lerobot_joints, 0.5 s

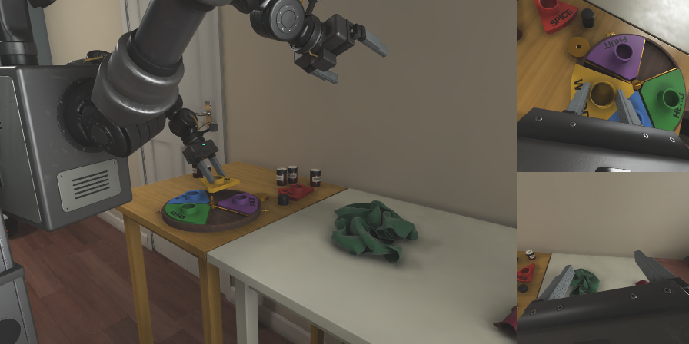R joints 21 131 2 140 -58 -23 -39, 431 -527 1238, 83 -41 -38, -23 -87 43, 110. L joints 104 11 -123 92 -21 16 -89, 551 -52 900, 1 -60 -80, -100 -2 0, 47. Torso joints 675. Camera -319 -765 1237, 81 51 -28, 53 -85 -2
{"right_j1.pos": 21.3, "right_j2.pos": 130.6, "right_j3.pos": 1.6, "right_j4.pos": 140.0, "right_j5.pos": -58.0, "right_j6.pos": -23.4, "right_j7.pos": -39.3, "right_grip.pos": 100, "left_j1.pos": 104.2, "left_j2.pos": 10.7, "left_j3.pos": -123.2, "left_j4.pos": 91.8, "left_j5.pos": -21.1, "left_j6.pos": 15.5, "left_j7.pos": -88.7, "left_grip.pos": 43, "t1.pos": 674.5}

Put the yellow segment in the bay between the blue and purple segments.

{"right_j1.pos": 21.4, "right_j2.pos": 130.6, "right_j3.pos": 1.6, "right_j4.pos": 140.1, "right_j5.pos": -58.0, "right_j6.pos": -23.4, "right_j7.pos": -39.3, "right_grip.pos": 100, "left_j1.pos": 102.0, "left_j2.pos": 6.9, "left_j3.pos": -123.8, "left_j4.pos": 86.9, "left_j5.pos": -20.3, "left_j6.pos": 19.5, "left_j7.pos": -93.0, "left_grip.pos": 38, "t1.pos": 674.6}
